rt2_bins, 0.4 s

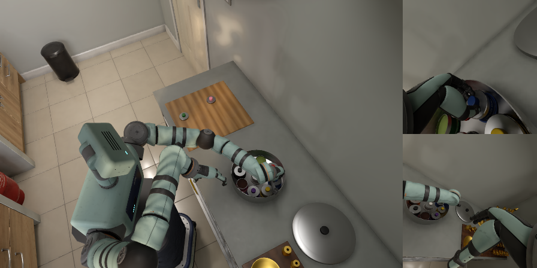R 405 20 368, 0 0 -100, 100 0 0, 81, tips 13 -10 103, 18 89 104, 3 90 105. L 683 181 56, 0 0 -100, -73 -69 0, 19, tips 12 -24 104, 18 -56 105, 3 -56 105. Base. Camera 489 -365 1232, -12 55 -82, 99 8 -9

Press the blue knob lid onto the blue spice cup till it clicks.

0 128 128 128 128 128 128 0 128 128 128 128 128 128 128 128 128 125 132 151 128 128 130 157 129 131 128 128 126 128 128 125 128 128 128 128
